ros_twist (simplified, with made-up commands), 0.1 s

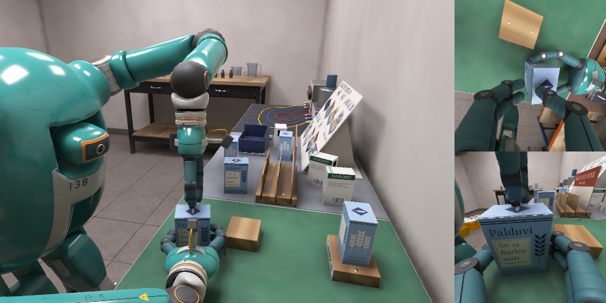R 442 -74 41, -17 97 -18, 98 18 2, 64, tips 0 -55 147, 12 26 150, -12 26 150. L 421 -51 112, 5 -16 -99, 24 -96 17, 16, tips 0 17 145, 12 -16 146, -12 -16 147. Base. Camera 599 -563 411, -19 92 -35, 98 21 1

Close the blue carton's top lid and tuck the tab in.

right_twist: {linear: {x: 0.000, y: 0.000, z: 0.000}, angular: {x: 0.00, y: 0.00, z: 0.00}}
right_gripper: {position: 0.049}
right_thumb: {thumb_x: 0.000, thumb_y: 0.000, thumb_z: 0.000}
right_index: {index_x: 0.000, index_y: 0.000, index_z: 0.000}
right_middle: {middle_x: 0.000, middle_y: 0.000, middle_z: 0.000}
left_twist: {linear: {x: 0.001, y: -0.004, z: 0.005}, angular: {x: 0.00, y: 0.00, z: 0.00}}
left_gripper: {position: 0.017}
left_thumb: {thumb_x: 0.000, thumb_y: 0.000, thumb_z: 0.000}
left_index: {index_x: 0.000, index_y: 0.000, index_z: 0.000}
left_middle: {middle_x: 0.000, middle_y: 0.000, middle_z: 0.000}
cmd_vel: {linear: {x: 0.000, y: 0.000}, angular: {z: 0.00}}
